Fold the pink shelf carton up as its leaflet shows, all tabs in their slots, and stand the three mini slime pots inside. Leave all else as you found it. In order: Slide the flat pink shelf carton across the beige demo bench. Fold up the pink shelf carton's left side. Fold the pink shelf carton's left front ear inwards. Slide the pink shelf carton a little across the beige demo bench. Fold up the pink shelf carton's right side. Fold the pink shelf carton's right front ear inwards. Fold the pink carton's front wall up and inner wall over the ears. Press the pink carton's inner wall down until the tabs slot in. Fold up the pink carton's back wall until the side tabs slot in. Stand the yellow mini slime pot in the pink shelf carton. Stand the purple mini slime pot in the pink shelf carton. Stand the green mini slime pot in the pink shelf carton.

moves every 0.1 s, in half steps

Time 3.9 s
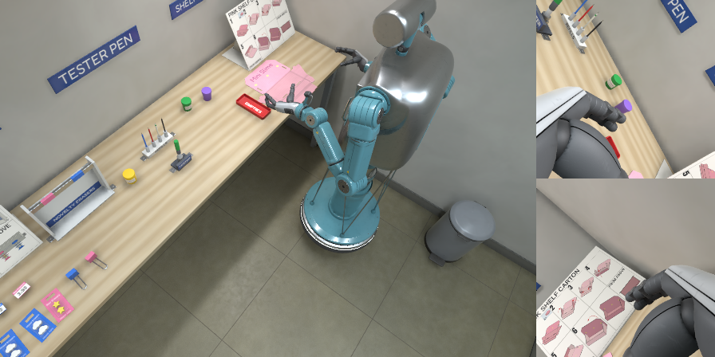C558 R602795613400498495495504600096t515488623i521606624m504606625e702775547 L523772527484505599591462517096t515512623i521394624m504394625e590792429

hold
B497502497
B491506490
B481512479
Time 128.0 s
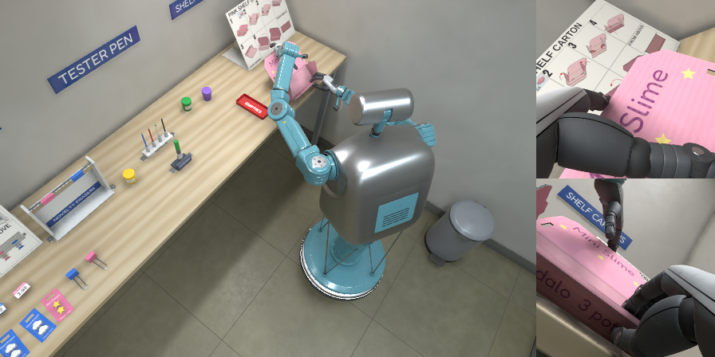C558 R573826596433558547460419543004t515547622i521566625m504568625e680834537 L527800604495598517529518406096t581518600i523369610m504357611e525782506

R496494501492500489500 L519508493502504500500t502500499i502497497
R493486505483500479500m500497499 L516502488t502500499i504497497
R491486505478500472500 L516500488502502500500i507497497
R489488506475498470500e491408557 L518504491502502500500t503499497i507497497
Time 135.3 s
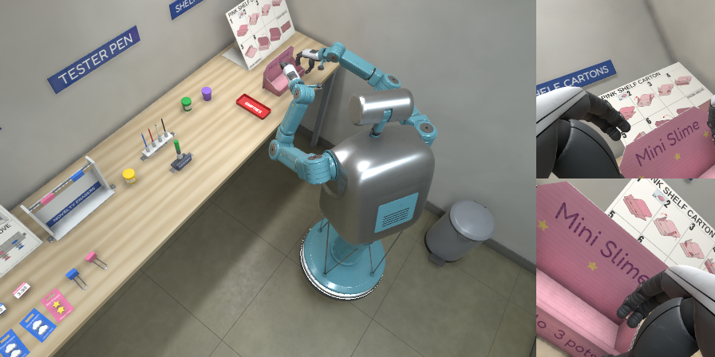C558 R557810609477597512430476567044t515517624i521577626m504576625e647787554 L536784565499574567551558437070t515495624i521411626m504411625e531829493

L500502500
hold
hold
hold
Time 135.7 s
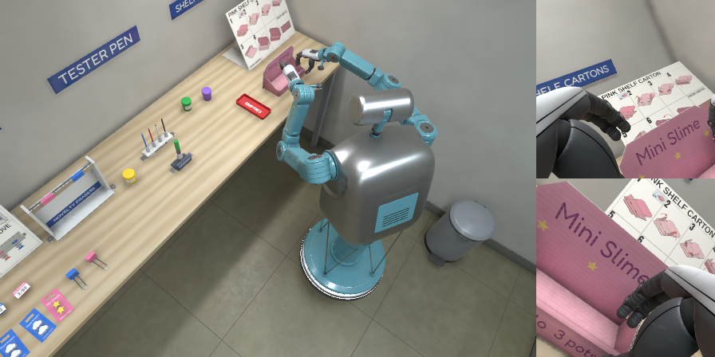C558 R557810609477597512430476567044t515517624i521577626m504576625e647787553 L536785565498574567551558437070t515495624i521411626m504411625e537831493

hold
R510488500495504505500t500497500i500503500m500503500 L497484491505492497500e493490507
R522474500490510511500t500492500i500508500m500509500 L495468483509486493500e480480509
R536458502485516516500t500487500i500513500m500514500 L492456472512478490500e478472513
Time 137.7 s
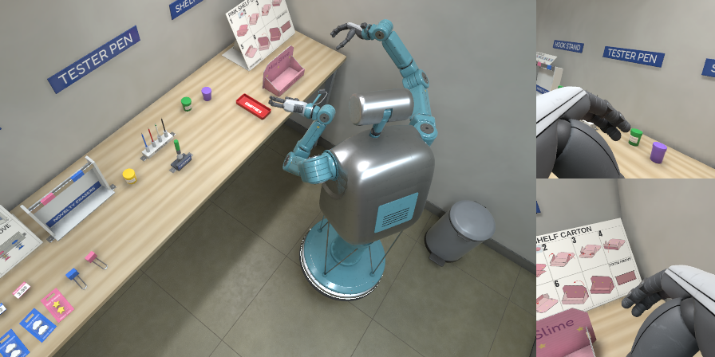C558 R591768608426567490486500599080t515499624i521594626m504594625e678781556 L524791532447540575584532543070t515495624i521411626m504411625e545843484

R500500500 L491554468516470486500e512528463
L490548472514476488500
L493536481509482491500
L498518489505488497500
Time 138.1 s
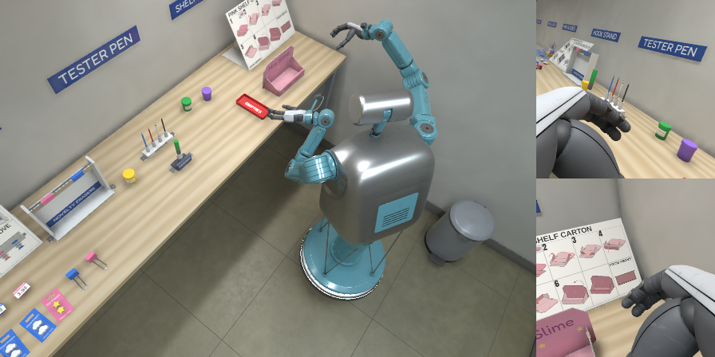C558 R590768608426567490486500599080t515499624i521594626m504594625e678781556 L523799527438537569578521559070t515495624i521411626m504411625e548848477

hold
hold
hold
B499501501
B499506504
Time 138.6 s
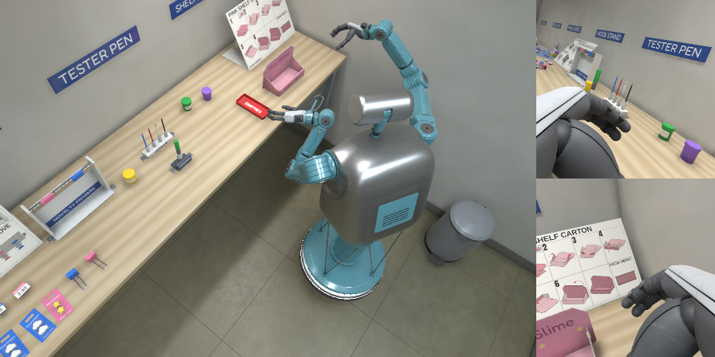C558 R590768608426567489486500599080t515499624i521594626m504594625e678781556 L523800526437537568577521560070t515495624i521411626m504411625e548848477

L498500500 B498514508
L496502499 B496522512
B495528517
B494534521
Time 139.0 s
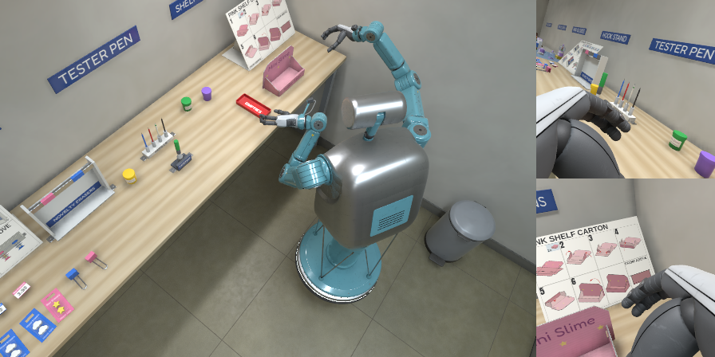C558 R577768602427567487482500598080t515499624i521594626m504594625e666781553 L512800518435537566575521562070t515495624i521411626m504411625e539848469

B493541524
B492547527
B490552530
B489556533
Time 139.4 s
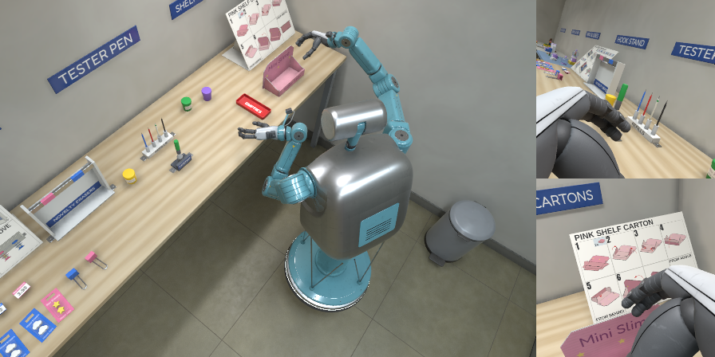C558 R545768586428567481474500597080t515499624i521594626m504594625e638781545 L487800497430537560570521568070t515495624i521411626m504411625e518848451

B488560535
B488563537
B487566539
B487568541
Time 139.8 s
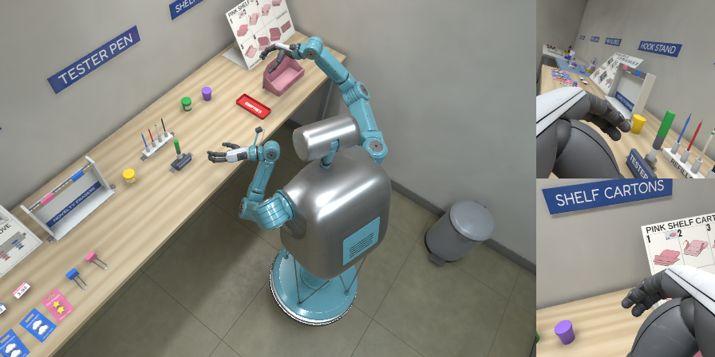C558 R504768561431567473463500593080t515499624i521594626m504594625e601781530 L457800466423537552562521576070t515495624i521411626m504411625e493848423

B486570541
B486570541
B486569541
B487568541
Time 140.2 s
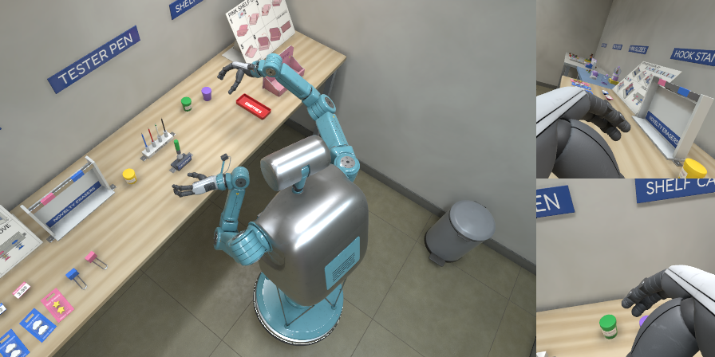C558 R462768526435567464452500588080t515499624i521594626m504594625e562781509 L427800426417537542552521583070t515495624i521411626m504411625e468848389

B487567540
B487565538
B488562536
B489557534
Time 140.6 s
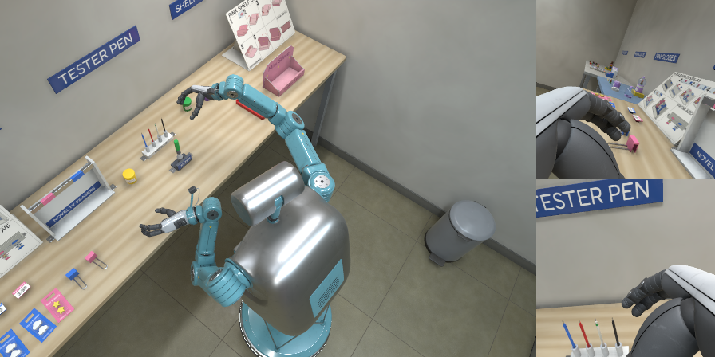C558 R427768490440567457442500581080t515499624i521594626m504594625e529781485 L404800386413537532542521588070t515495624i521411626m504411625e449848354

B490553531
B491548528
B493543525
B494536522
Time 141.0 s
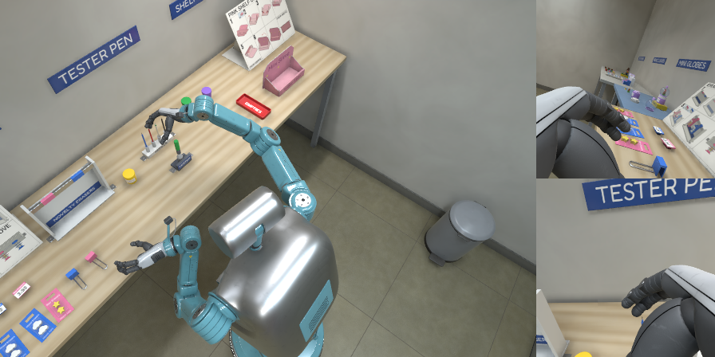C558 R404768460444567452435500576080t515499624i521594626m504594625e506781464 L390800355410537524534521592070t515495624i521411626m504411625e438848327

B495530518
B496523514
B497516509
B498509505
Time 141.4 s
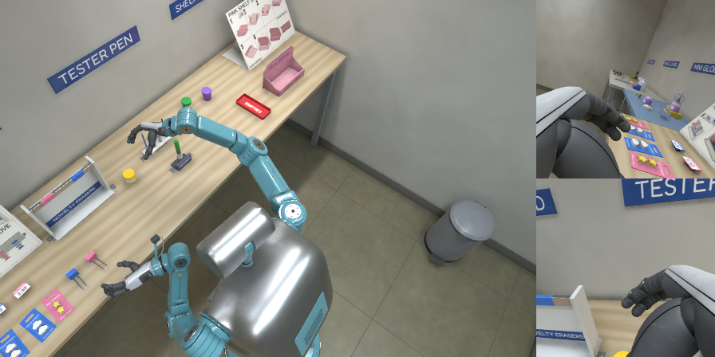C558 R393768444446567449432500573080t515499624i521594626m504594625e495781453 L384800339409537520529521593070t515495624i521411626m504411625e433848313

hold
hold
hold
hold
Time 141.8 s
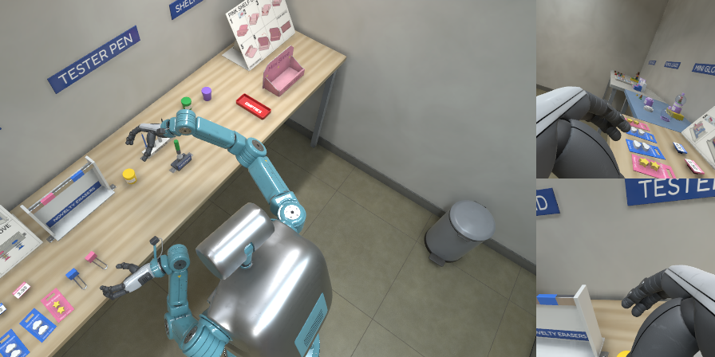C558 R393768444446567449431500573080t515499624i521594626m504594625e494781452 L384800338409537520529521593070t515495624i521411626m504411625e433848312

hold
R500508500500506500500
R498518500500514500500
R498532502500524500500
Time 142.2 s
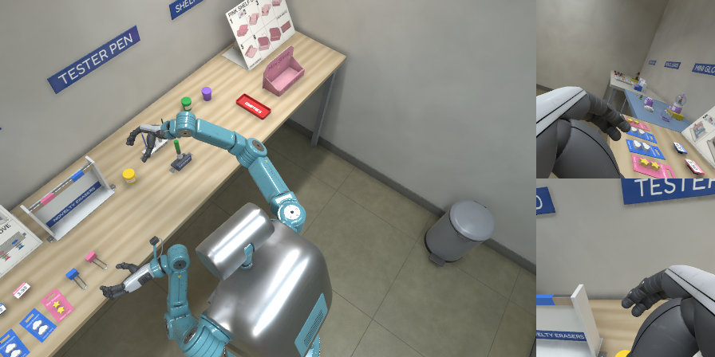C558 R392769444444567452435500576080t515499624i521594626m504594625e495782452 L384800338409537520529521593070t515495624i521411626m504411625e433848312

R496542501500532500500
R496550501500536500500
R496552499500538500500
R496552499500538500500
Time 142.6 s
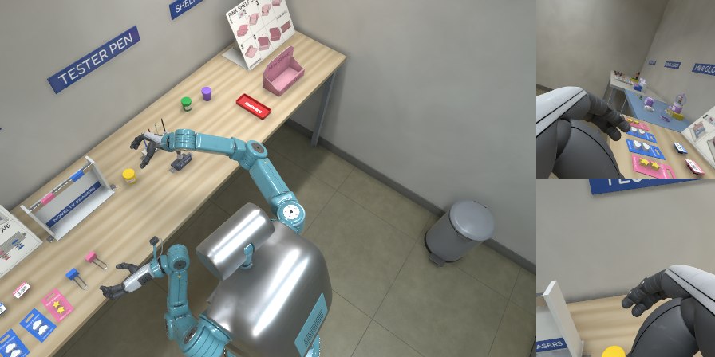C558 R391779445433567467456500590080t515499624i521594626m504595625e495786453 L384800338409537520529521593070t515495624i521411626m504411625e433848312

R494552499500538500500
R492554499500540500500
R492554499500540500500
R492554499500540500500e471514481
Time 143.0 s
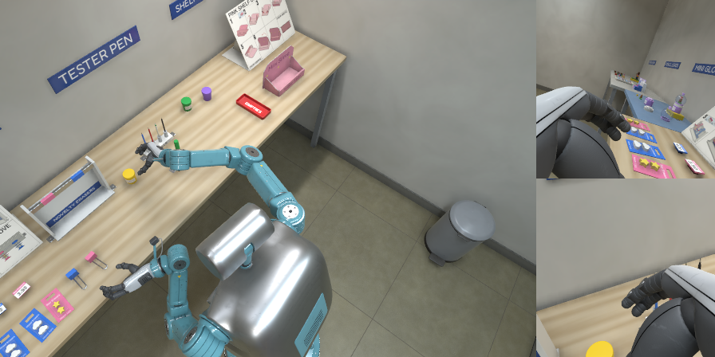C558 R390790445427567487482500598080t515499624i521594626m504595625e491791450 L384800338409537520529521593070t515495624i521411626m504411625e433848312

R494554501500538500500
R494550501500538500500
R494548501500536498500
R494536499500528498500
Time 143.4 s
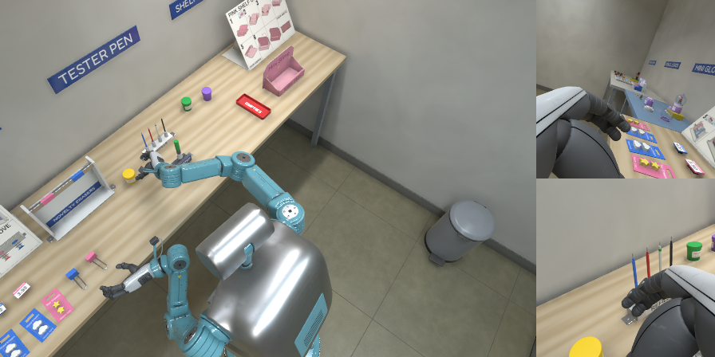C558 R388801446426567507510500600080t515499624i521594626m504595625e484794445 L384800338409537520529521593070t515495624i521411626m504411625e433848312

R496524499500518500500
R498512500
R500504500500502500500
hold
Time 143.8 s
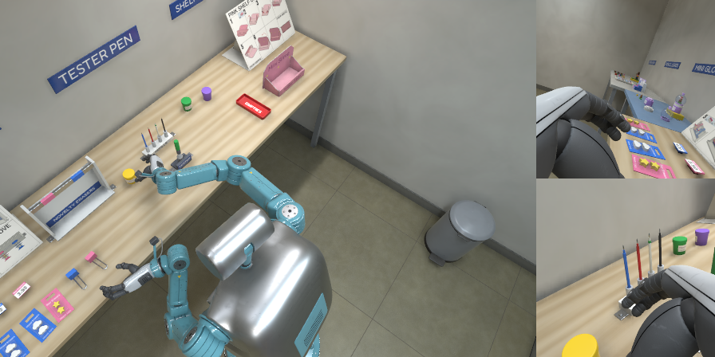C558 R388804446427567513518500598080t515499624i521594626m504595625e482796443 L384800338409537520529521593070t515495624i521411626m504411625e433848312

hold
hold
R486514502t500505500i500496500m500495500
R471530505
R458544507i500496500m500495500
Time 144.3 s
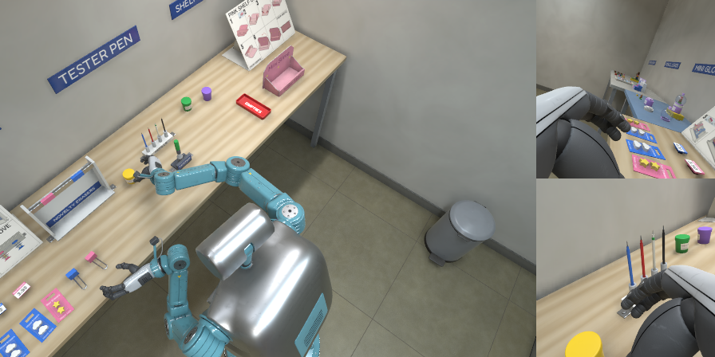C558 R385807447427567513518500598073t515502624i521591626m504591625e480797441 L384800338409537520529521593070t515495624i521411626m504411625e433848312

R456544507t500504500i500496500m500495500e478508476
R458542507t500504500i500496500m500495500e478506476
R463538506t500504500i500496500m500495500e478506476
R469534505t500504500i500496500m500495500
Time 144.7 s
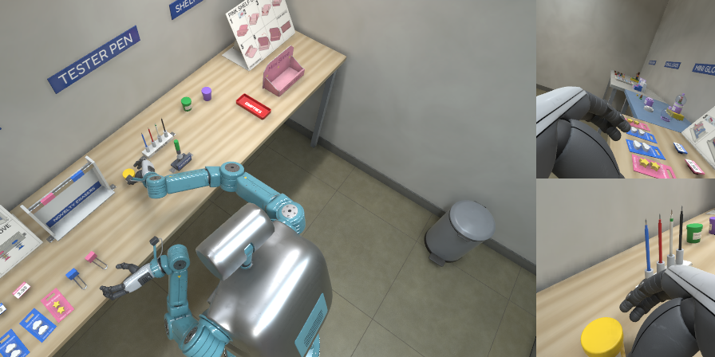C558 R376816448427567513518500598064t515507624i521586626m504585625e476799436 L384800338409537520529521593070t515495624i521411626m504411625e433848312

R475526506t500504500i500496500m500495500
R483516503t500504500i500496500m500495500
R489510502t500504500i500495500m500495500
Rt500504500i500495500m500495500
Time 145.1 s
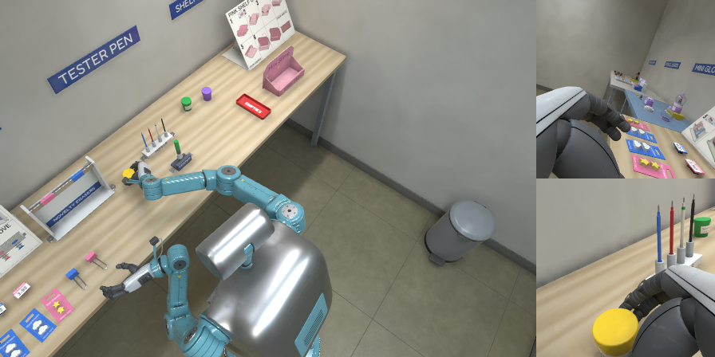C558 R372820449427567513518500598053t515511624i521581626m504579625e473800433 L384800338409537520529521593070t515495624i521411626m504411625e433848312

Rt500504500i500495500m500495500
Rt500504500i500495500m500495500
Rt500504500i500494500m500495500
Rt500504500i500494500m500495500
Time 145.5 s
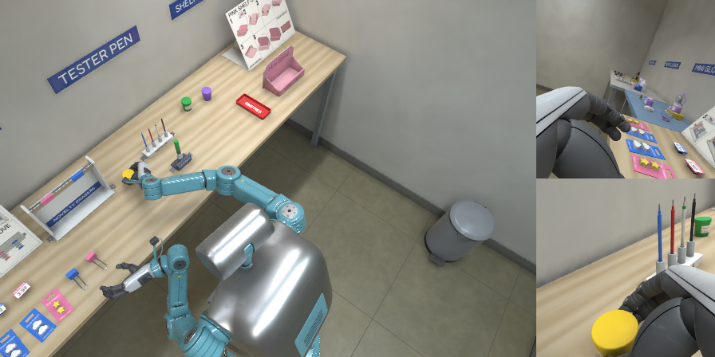C558 R372820449427567513518500598042t515516624i521574626m504573625e473800433 L384800338409537520529521593070t515495624i521411626m504411625e433848312

Rt500501500i500494500m500495500
Rt500503499i500498499m500499499
Rt501509499i500496499m500499499
Rt501515498i500494498m500498499
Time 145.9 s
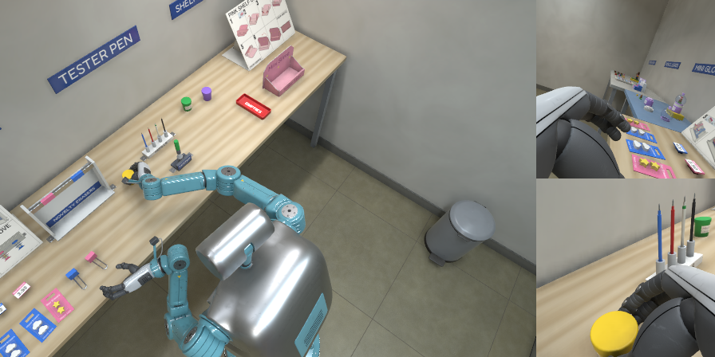C558 R372820449427567513518500598040t515516624i521572625m504571625e473800433 L384800338409537520529521593070t515495624i521411626m504411625e433848312

Rt501515498i499492498m500496499
Ri499491498m500495499
hold
hold
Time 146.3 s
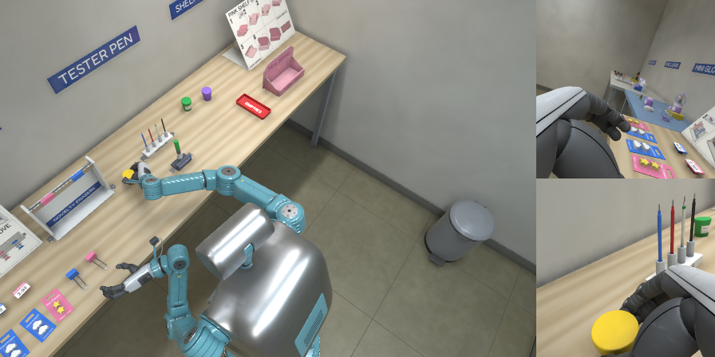C558 R372820449427567513518500598038t515517624i521572625m504571625e473800433 L384800338409537520529521593070t515495624i521411626m504411625e433848312

R500486500t501514498
R500470498
R505458495
R510456489
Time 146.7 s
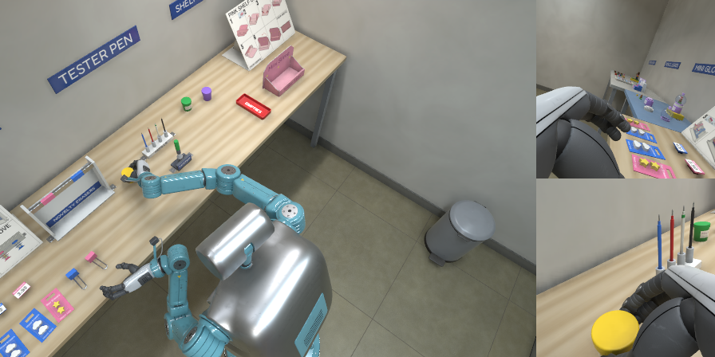C558 R372815449427567513518500598038t515517624i521572625m504571625e473798433 L384800338409537520529521593070t515495624i521411626m504411625e433848312

R524466479500498500500
R536478465500496500500e519496523
R547490457500494500500
R554496454500492500500
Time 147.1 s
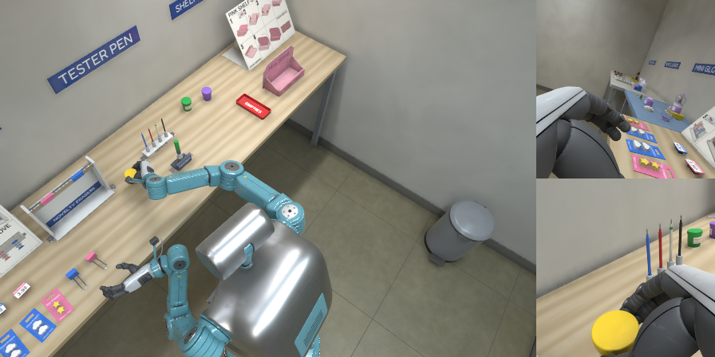C558 R379810442426567512515500599038t515517624i521572625m504571625e476797437 L384800338409537520529521593070t515495624i521411626m504411625e433848312

R560500457500492500500
R565500460500492498500
R568500466498492498500e538508528
R569500473498492500500e542506531
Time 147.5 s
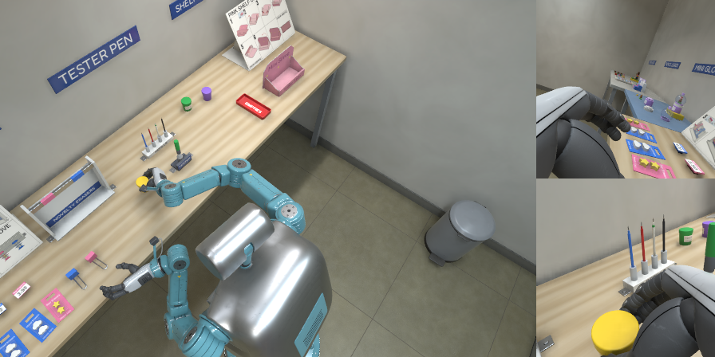C558 R393810434426567507509500600038t515517624i521572625m504571625e483800443 L384800338409537520529521593070t515495624i521411626m504411625e433848312

R572500481500492500500e548506532
R575500490500490500500
R575498500500490500500
R576500508498490498500
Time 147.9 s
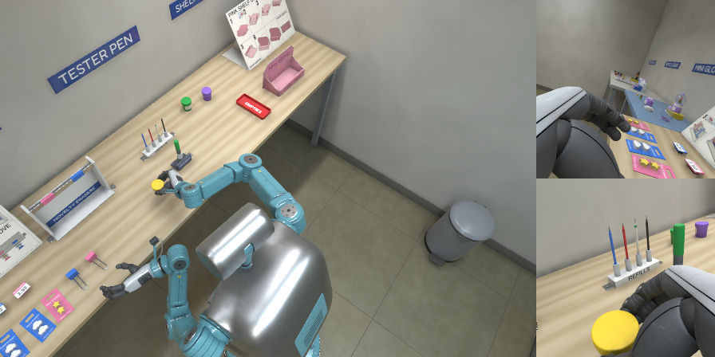C558 R408809431425566502503499600038t515517624i521572625m504571625e494802450 L384800338409537520529521593070t515495624i521411626m504411625e433848312

R574500516498490498500
R571498526500492500500e582494533
R568498533500492500500e590490531
R565500539500492498500e597488526
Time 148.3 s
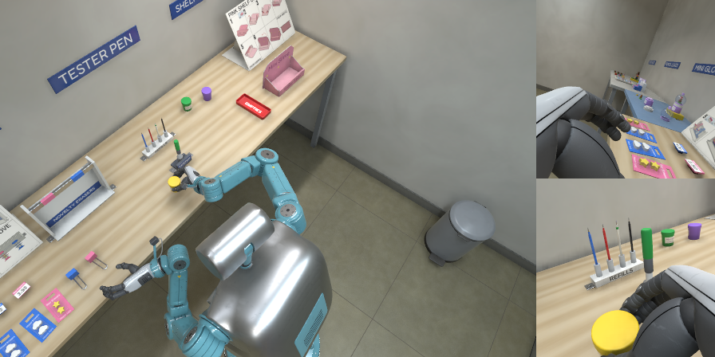C558 R423809436425567497496500600038t515517624i521572625m504571625e511801457 L384800338409537520529521593070t515495624i521411626m504411625e433848312

R564500545500492498500e602484521
R559498548500492500500e607480513
R556498552500494500500e610476508
R554498553500494500500
